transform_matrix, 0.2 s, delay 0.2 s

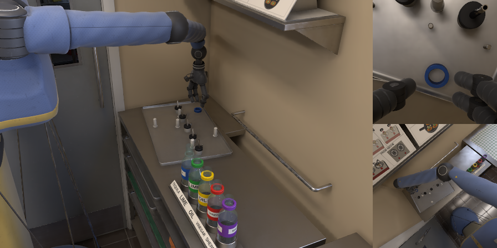R 852 255 66, 0 0 -100, -17 99 0, 49, tips 0 -37 177, 15 35 178, -15 35 178. Base. Camera 197 -1327 919, 30 81 -50, 94 -35 0
matrix: -0.985 -0.172 0.003 0.852 -0.172 0.985 -0.004 0.255 -0.002 -0.005 -1.000 0.066; gripper: 0.049; thumb: 0.000 -0.037 0.177; index: 0.015 0.035 0.178; middle: -0.015 0.035 0.178
base: 0.000 0.000 0.000

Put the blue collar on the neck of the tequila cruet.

matrix: -0.985 -0.172 0.003 0.852 -0.172 0.985 -0.004 0.254 -0.002 -0.005 -1.000 0.058; index: 0.015 0.036 0.178; middle: -0.015 0.035 0.179
base: 0.000 0.000 -0.001
